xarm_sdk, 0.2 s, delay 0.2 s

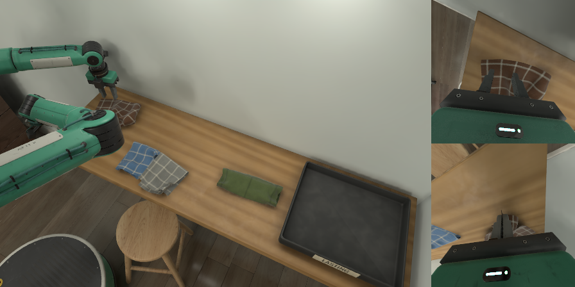R 545 29 38, 41 -6 -91, 12 99 -1, 2. L 741 61 49, 1 0 -100, 37 -93 1, 41. Base. Camera 234 -809 927, 50 33 -80, 55 -83 0
right.set_servo_cartesian([545.0, 29.1, 38.3, -179.6, 24.2, 173.3])
right.set_gripper_position(16)
left.set_servo_cartesian([740.9, 60.8, 49.1, 179.7, -0.3, 21.4])
left.set_gripper_position(315)
base.move(0.0, 0.0, 0.0)

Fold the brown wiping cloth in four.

right.set_gripper_position(36)
left.set_servo_cartesian([733.1, 72.0, 37.9, 179.7, -0.2, 17.9])
